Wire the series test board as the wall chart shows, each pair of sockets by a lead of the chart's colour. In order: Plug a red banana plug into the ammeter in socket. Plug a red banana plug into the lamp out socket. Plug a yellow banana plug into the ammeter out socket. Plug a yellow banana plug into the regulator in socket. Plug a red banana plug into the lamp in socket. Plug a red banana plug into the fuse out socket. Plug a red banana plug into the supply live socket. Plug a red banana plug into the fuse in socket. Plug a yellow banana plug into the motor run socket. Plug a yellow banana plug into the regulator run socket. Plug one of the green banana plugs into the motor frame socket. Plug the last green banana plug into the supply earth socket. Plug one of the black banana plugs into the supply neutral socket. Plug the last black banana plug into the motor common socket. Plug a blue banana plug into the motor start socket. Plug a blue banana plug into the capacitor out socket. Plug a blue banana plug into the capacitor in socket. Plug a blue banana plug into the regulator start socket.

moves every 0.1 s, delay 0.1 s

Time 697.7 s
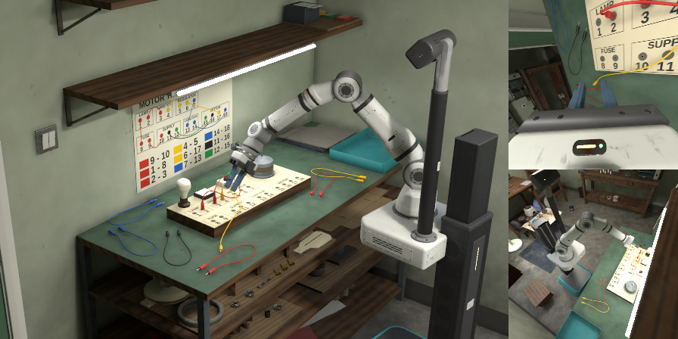C524 R477801867456576453559564549029e580705880

R492511454479520474500
R492513454480519473500
R491516456482519472500
R492518459484518472500
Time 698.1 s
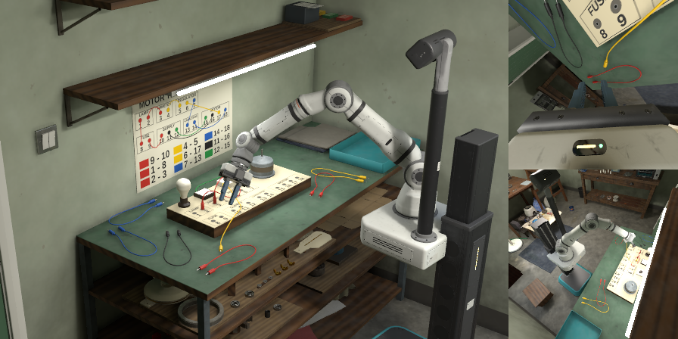C524 R474805848469575441588545511029e572713875

R494522464488516475500
R495527470491513479500
R496531479493510484500
R497534486495507489500
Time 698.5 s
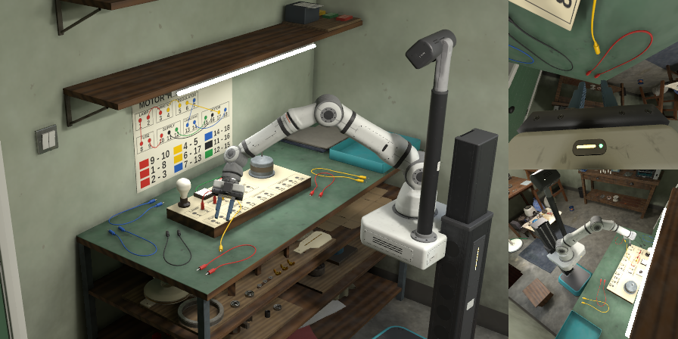C524 R472814833482573434598510484029e563725869

R499532493
R500528497499501498500
R500520500500500500500
R500513501
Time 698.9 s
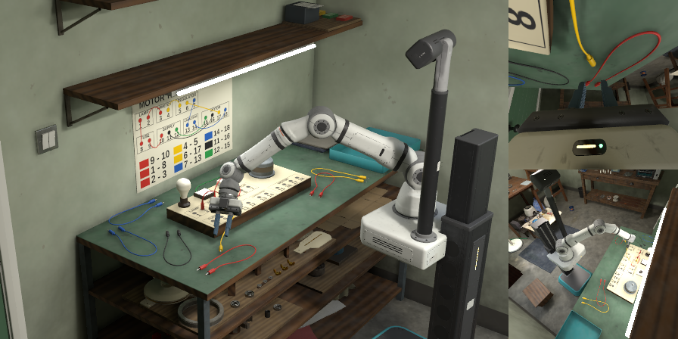C524 R471827829486572432598499478029e558734868

R500505500
hold
hold
R500500500
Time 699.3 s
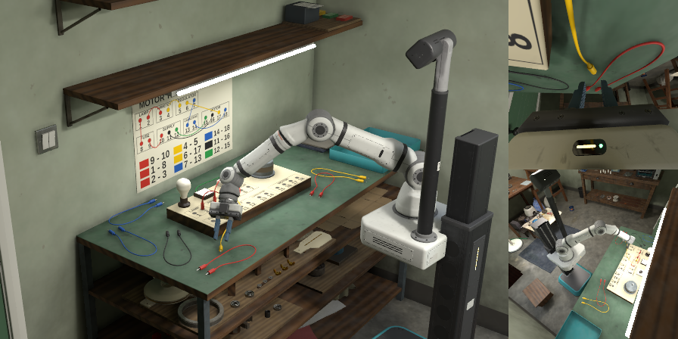C524 R471831829485572432598499478029e557736868

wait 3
R500503500500500500503
R500506501
R500510501
R500512501
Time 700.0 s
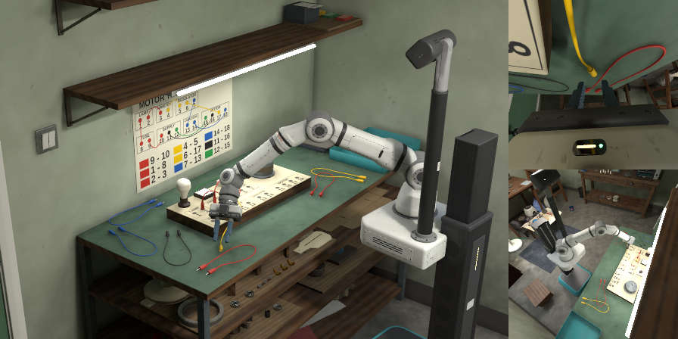C524 R471832829485572432598499478032e556737868

R500514500
R500513500
R500510500
R500506500
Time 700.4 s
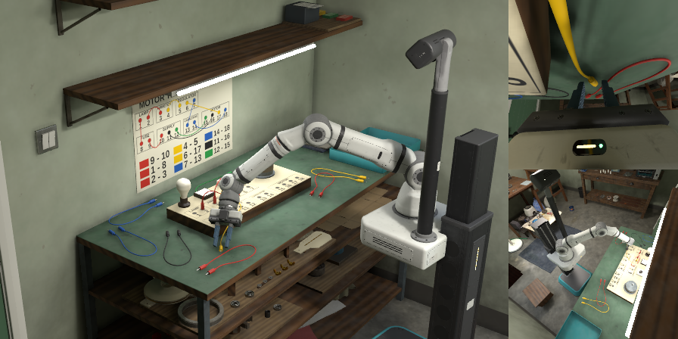C524 R471838829485572432598499478032e555740868

hold
hold
R501500500500500501468
hold
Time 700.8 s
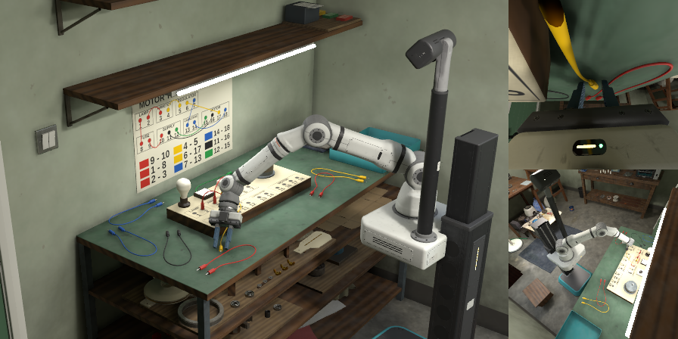C524 R471839829485572432598499478032e554741868

hold
R499500500
hold
hold
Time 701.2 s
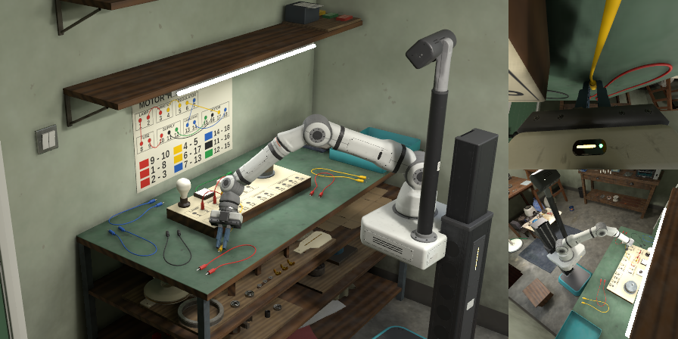C524 R471839830485572432598500478013e555741868

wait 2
R500496500
R500490500
R500481501
R500473503502500500500
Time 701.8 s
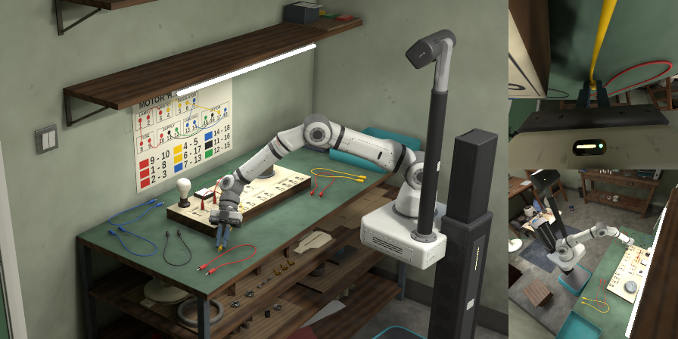C524 R471838830485572432598500478012e555740868

R500466510506499501500
R500461518511497503500
R500460531518495505500
R499462543525494507500
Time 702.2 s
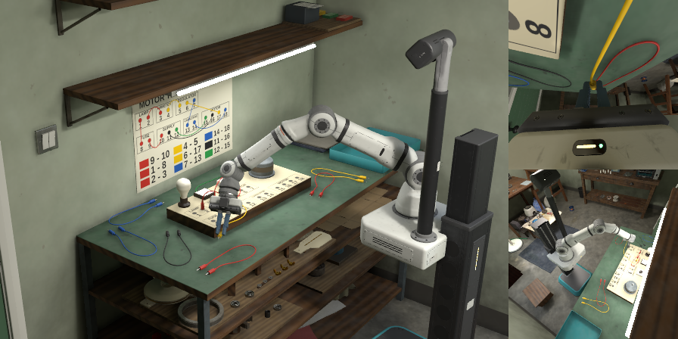C524 R471825833484577438598504480012e559731868

R498465555532492509500
R497466562537491510500
R497465566539491511500
R497464567538491511500
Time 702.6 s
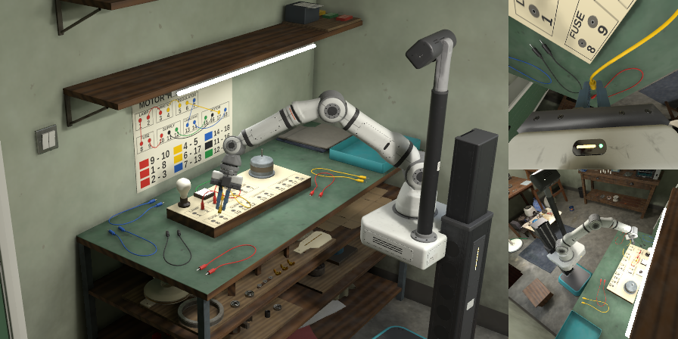C524 R470812851479591465598519493012e568718869

R498465567537491510500
R499468567537490508500
R504475566536489506500
R510484565534488503500
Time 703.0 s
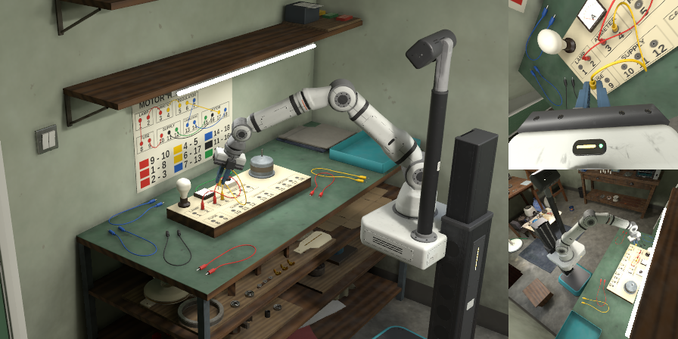C524 R468796882465592516592531523012e576708869

R517495564531486500500
R522505561528486497500
R523515552524487495500
R521523542519489495500
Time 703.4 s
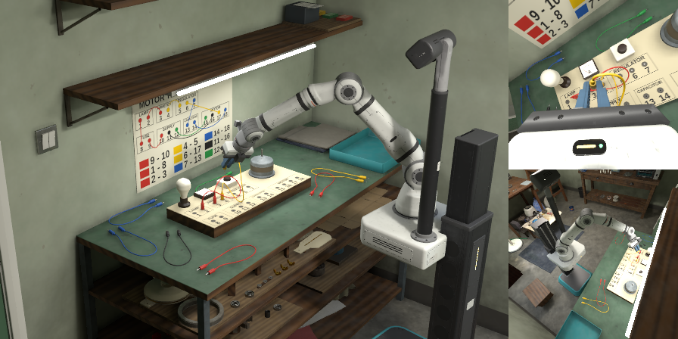C524 R473792905457579543585520549012e581703873

R515530530513492495500
R510534520508495497500
R505537510504498498500
R502537503
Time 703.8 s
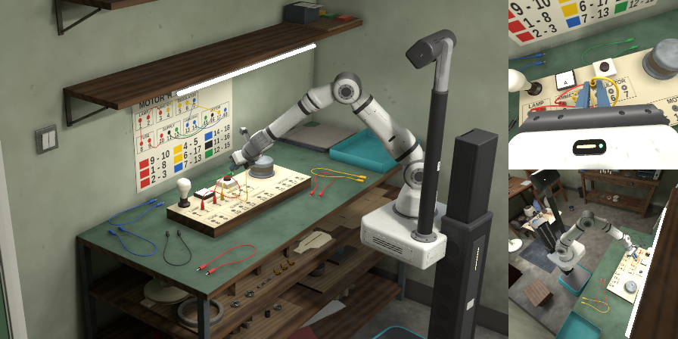C524 R480804922454570555577501563012e579705878

R501533500
R501527499499499500500
R501518500
R500511500
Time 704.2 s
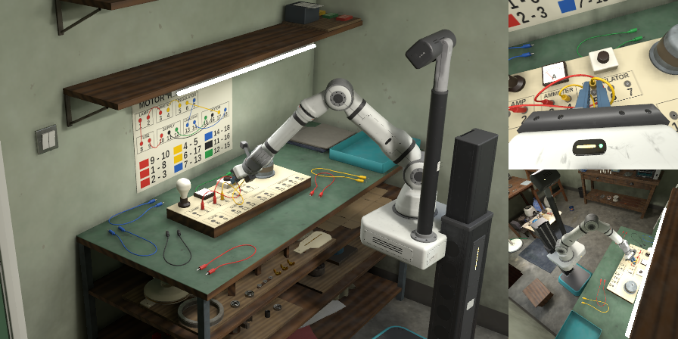C524 R481817923454569556577499564012e574712879

R500505500
hold
hold
hold
R500500500
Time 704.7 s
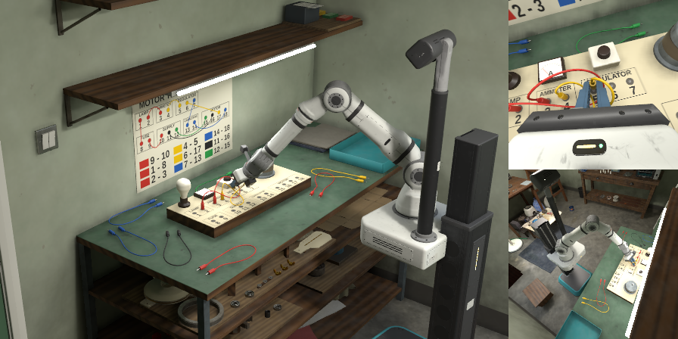C524 R481820923454570555577500564012e572713879

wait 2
R500501499
R499503499
R499505499
R500506500
R501506500
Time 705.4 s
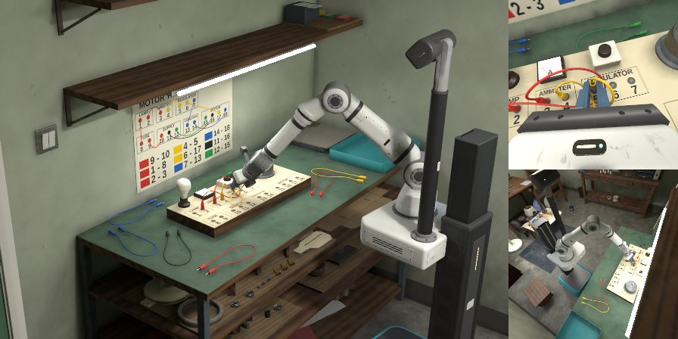C524 R480821922454570555577500564012e572714879

R501506500
R500506500
R500506500
hold
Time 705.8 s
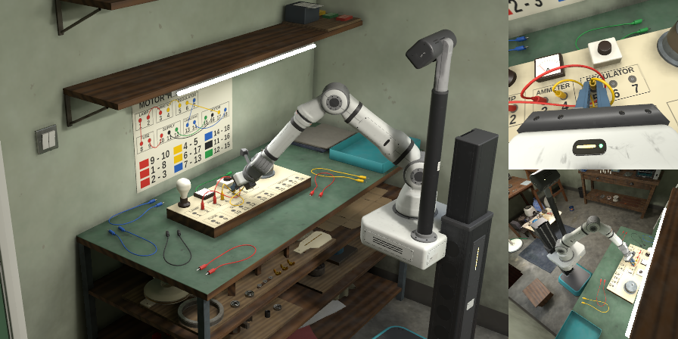C524 R481824922454570555577500564012e571715880

hold
hold
hold
R500506500
R500511500
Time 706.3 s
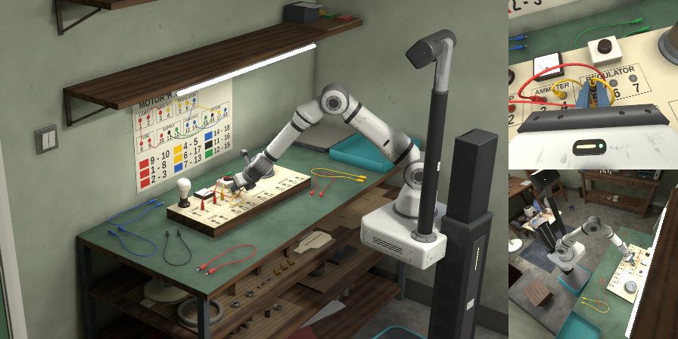C524 R481825922454570555577500564012e570716880

R500514500
R500514500
R500512500
R500509500
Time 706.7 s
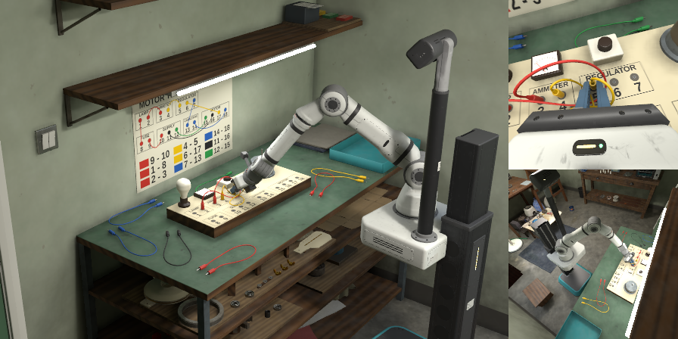C524 R481826922453568556577500564012e569717880

R500506500
R500503500
R500500500
R500499500
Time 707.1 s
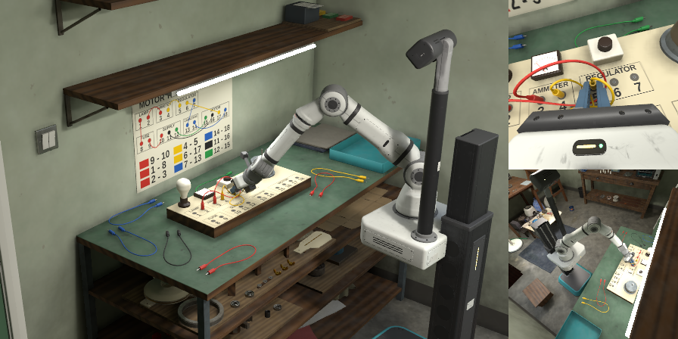C524 R481826922453569556577500564012e569717880

hold
hold
hold
R500498500
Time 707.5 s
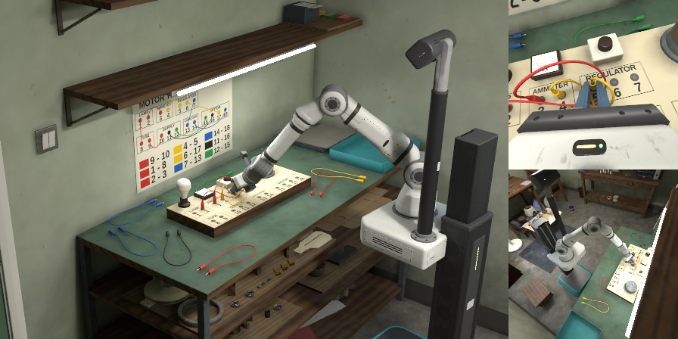C524 R480826922454570555577500564012e570717880

hold
hold
hold
R500499500500500501512
hold
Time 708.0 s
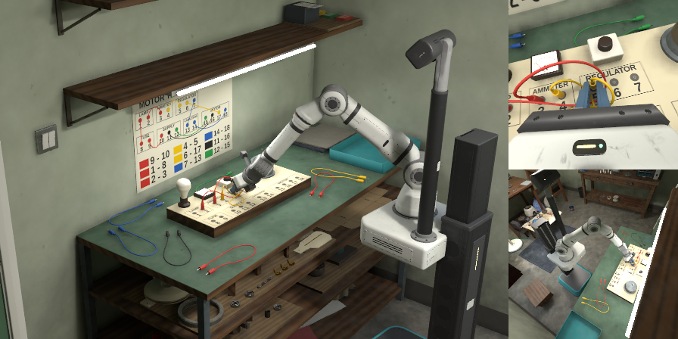C524 R480826922454570555577500564012e570717880

hold
hold
hold
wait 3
R501501500
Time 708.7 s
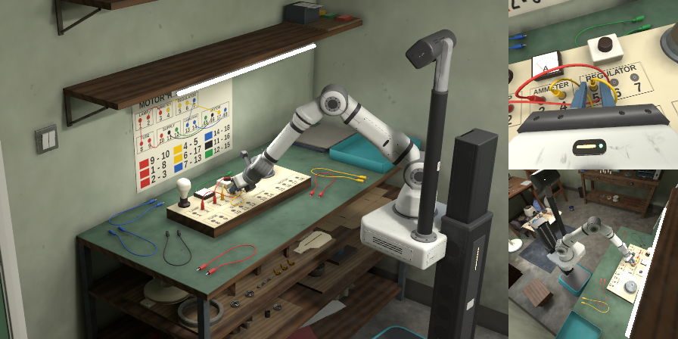C524 R480826922453569555577500564024e570716880

hold
hold
hold
R502497497
R504493494
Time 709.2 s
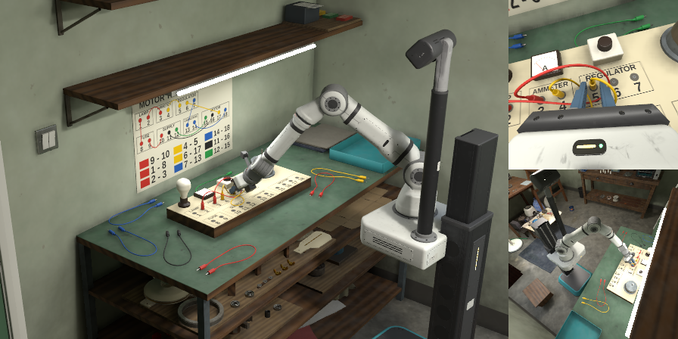C524 R481826922454570555577500564024e570717880

R508486490
R512479485500501499505
R516471480
R517464477
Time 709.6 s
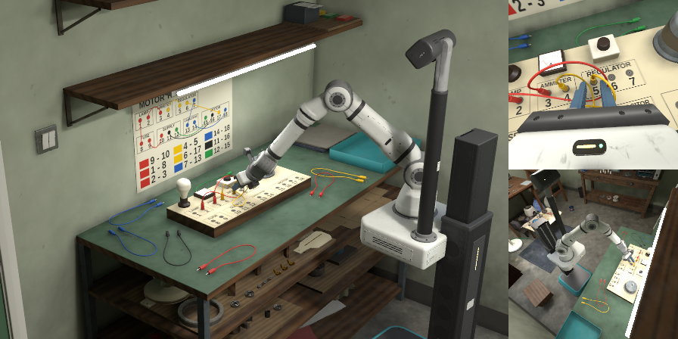C524 R484821919454570555577500564025e573712877

R515463473498501501500
R511466469495503501500
R504474462489506501500
R498483455484509502500
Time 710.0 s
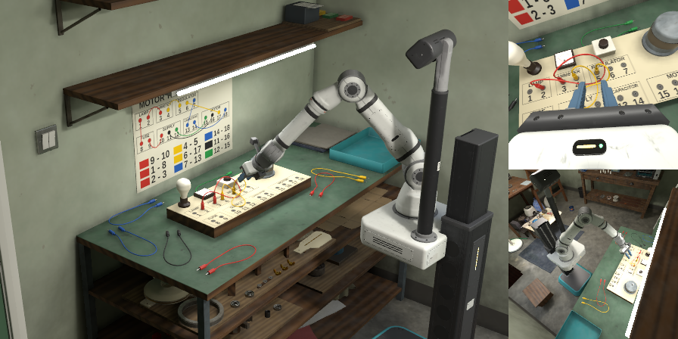C524 R490806906455572553579504562029e584701871

R491496446478512503500
R486506439474513503500
R484512435470514502500
R483514433468515502500
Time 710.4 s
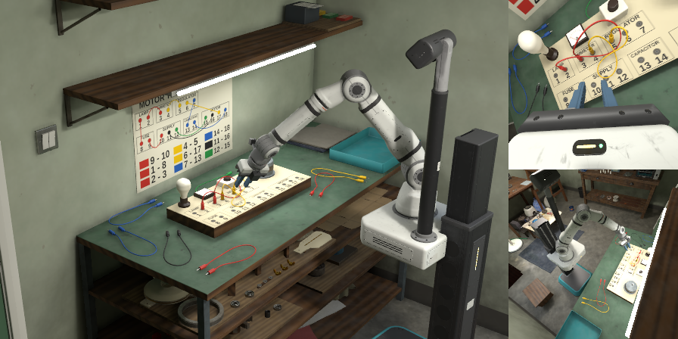C524 R488804887459583539586521546029e586699865

R483514431468515502500
R482514431468515501500
R482513431467515500500
R482512431467515500500
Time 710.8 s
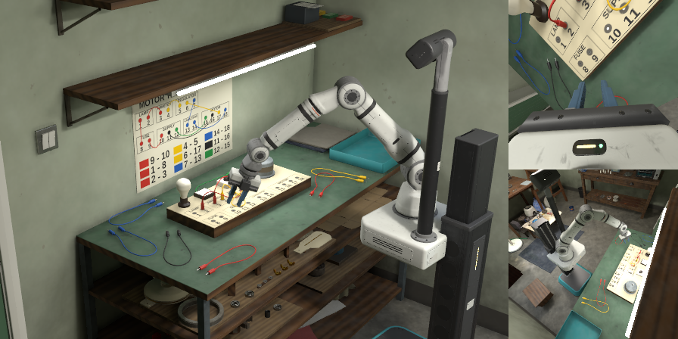C524 R481810855464593503593536509029e580704861

R482511431467515500500
R482511431467516499500
R481511432468516499500
R481511433469516498500
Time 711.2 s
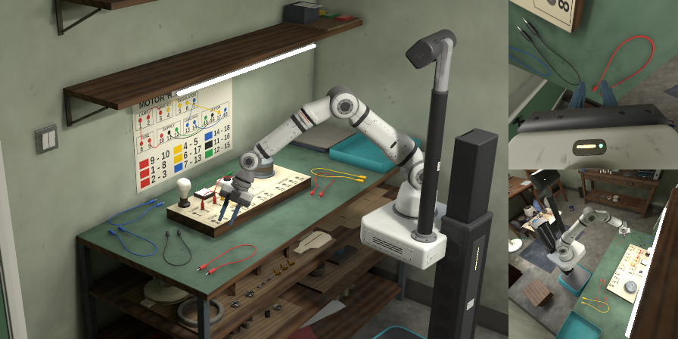C524 R475814830463589474592532477029e574711856

R482511435471515498500
R483513440473515498500
R486518450477513498500
R488522461482510499500
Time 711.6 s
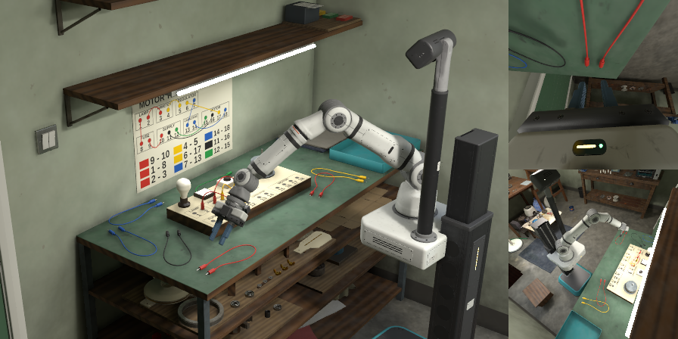C524 R467819800456573447583510445029e567721849

R491524474488507499500
R495523485493505500500
R498519493
R500513498
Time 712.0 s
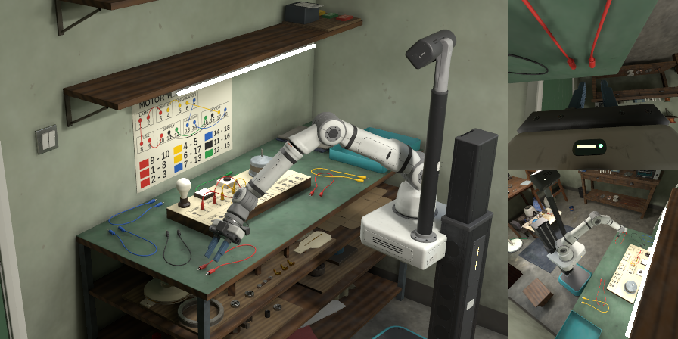C524 R465828791452565441578500437029e562730844

R500507500
R500502501
hold
hold
hold
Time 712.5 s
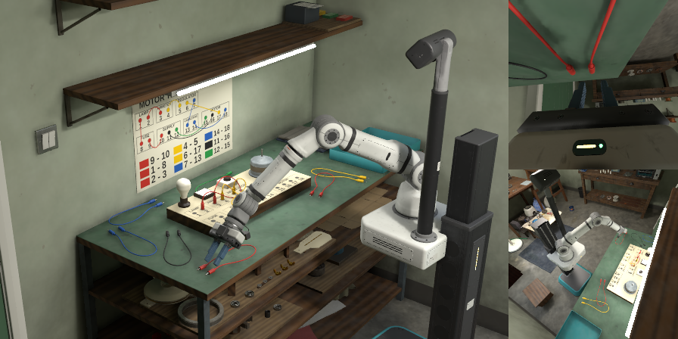C524 R465831790452565441578500437029e561733844

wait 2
R500503500500501500500
R500507500500502500500
R500511500500502500500
R500512500500502500500
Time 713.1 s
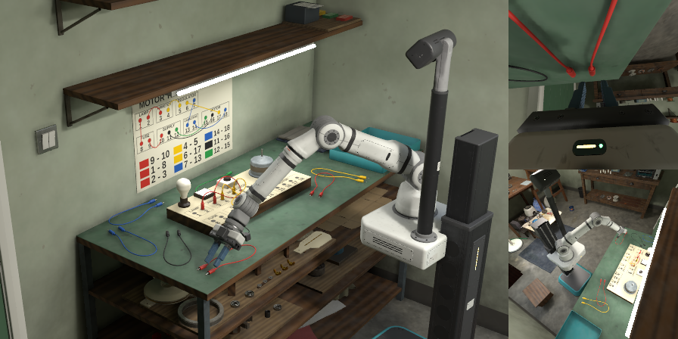C524 R464833790451565442577500436029e561733843

R500513501
R500512500
R500509500
R500506500
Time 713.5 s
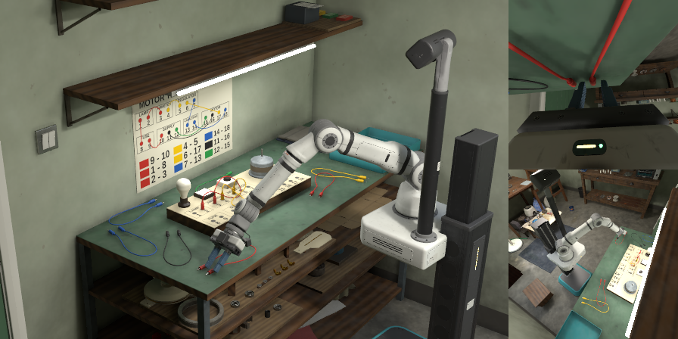C524 R464838790450565442576500435029e560736843

hold
hold
R500500500500500500471
hold
